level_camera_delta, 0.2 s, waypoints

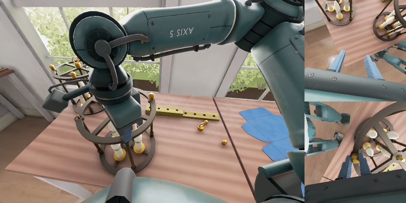R -70 244 162, -1 100 -1, -61 0 79, 20. L -510 162 240, 29 90 31, 73 0 -69, 51. Base. Camera 517, 0 66 75, 100 0 0

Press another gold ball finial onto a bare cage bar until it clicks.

R500499500500500500490 L500500500 B500500500
